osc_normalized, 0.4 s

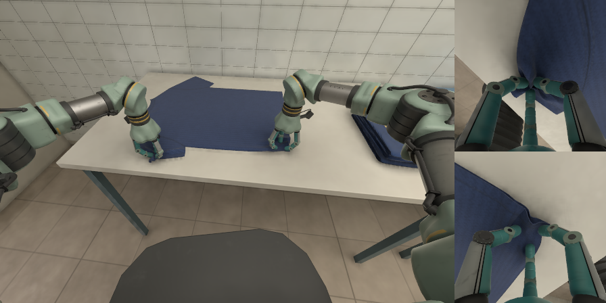R 589 -266 16, 0 0 -100, -97 22 0, 34, tips 0 -26 146, 21 12 146, -21 12 146. L 591 212 15, 0 0 -100, 97 -23 0, 11, tips 0 15 145, 10 -6 145, -12 -7 144. Base. Head -6 46. Camera 106 -8 502, 69 -7 -72, -10 -99 0

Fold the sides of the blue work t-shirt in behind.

[0.000, 0.000, 0.000, 0.000, 0.000, 0.000, 1.00, 0.000, 0.155, -0.061, -0.186, -0.106, -0.106, 0.182, -0.111, -0.099, 0.000, 0.000, 0.000, 0.000, 0.000, 0.000, 0.68, 0.000, 0.032, 0.012, 0.034, -0.023, 0.010, -0.028, -0.014, 0.012, 0.000, 0.000, 0.000, 0.000, 0.000]
